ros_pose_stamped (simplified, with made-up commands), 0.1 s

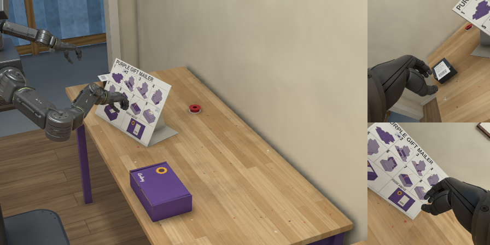R 499 -199 986, 32 12 -94, 88 32 34, 12, tips 13 27 105, 18 52 105, 3 52 105, -10 52 102, -23 54 92. L 457 401 986, 31 0 -95, -95 0 -31, 30, tips 12 -18 104, 18 -60 105, 3 -61 106, -10 -61 102, -23 -63 92. Base. Camera -105 -2213 2118, 36 79 -50, 91 -41 0
right_pose: {position: {x: 0.4992, y: -0.1995, z: 0.9860}, orientation: {x: 0.565, y: 0.807, z: 0.142, w: 0.098}}
right_gripper: {position: 0.0119}
right_thumb: {thumb_x: 0.0126, thumb_y: 0.0273, thumb_z: 0.1047}
right_index: {index_x: 0.0177, index_y: 0.0519, index_z: 0.1052}
right_middle: {middle_x: 0.0035, middle_y: 0.0517, middle_z: 0.1051}
right_ring: {ring_x: -0.0101, ring_y: 0.0524, ring_z: 0.1017}
right_little: {little_x: -0.0233, little_y: 0.0537, little_z: 0.0915}
left_pose: {position: {x: 0.4569, y: 0.4009, z: 0.9858}, orientation: {x: -0.697, y: 0.699, z: -0.111, w: 0.109}}
left_gripper: {position: 0.0298}
left_thumb: {thumb_x: 0.0125, thumb_y: -0.0181, thumb_z: 0.1044}
left_index: {index_x: 0.0177, index_y: -0.0604, index_z: 0.1051}
left_middle: {middle_x: 0.0034, middle_y: -0.0607, middle_z: 0.1056}
left_ring: {ring_x: -0.0102, ring_y: -0.0613, ring_z: 0.1024}
left_little: {little_x: -0.0232, little_y: -0.0633, little_z: 0.0920}
base: {forward: 0.0000, left: 0.0000, turn_left: 0.000}

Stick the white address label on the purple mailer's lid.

right_pose: {position: {x: 0.4992, y: -0.1996, z: 0.9858}, orientation: {x: 0.566, y: 0.807, z: 0.141, w: 0.096}}
right_thumb: {thumb_x: 0.0127, thumb_y: 0.0273, thumb_z: 0.1047}
right_index: {index_x: 0.0173, index_y: 0.0518, index_z: 0.1053}
right_middle: {middle_x: 0.0034, middle_y: 0.0521, middle_z: 0.1050}
right_ring: {ring_x: -0.0101, ring_y: 0.0527, ring_z: 0.1017}
right_little: {little_x: -0.0232, little_y: 0.0543, little_z: 0.0916}
left_pose: {position: {x: 0.4624, y: 0.4019, z: 0.9755}, orientation: {x: -0.692, y: 0.695, z: -0.137, w: 0.137}}
left_gripper: {position: 0.0297}
left_thumb: {thumb_x: 0.0124, thumb_y: -0.0178, thumb_z: 0.1044}
left_index: {index_x: 0.0177, index_y: -0.0608, index_z: 0.1052}
left_ring: {ring_x: -0.0102, ring_y: -0.0616, ring_z: 0.1024}
left_little: {little_x: -0.0232, little_y: -0.0635, little_z: 0.0920}
base: {forward: 0.0000, left: 0.0002, turn_left: 0.000}
